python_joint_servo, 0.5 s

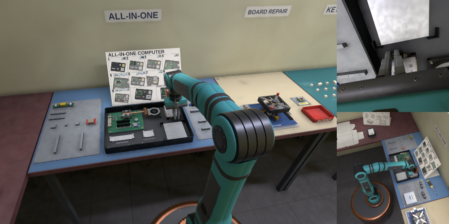R joints -12 -6 118 -5 72 5, 551 83 23, -6 -9 -99, -14 99 -9, 8. Camera -293 213 786, 75 -8 -65, -7 -100 3
arm.servo_j([-0.203, -0.098, 2.056, -0.085, 1.259, 0.096])
arm.gripper.move(0.008)

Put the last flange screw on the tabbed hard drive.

arm.servo_j([-0.204, -0.096, 2.054, -0.085, 1.259, 0.096])
arm.gripper.move(0.023)
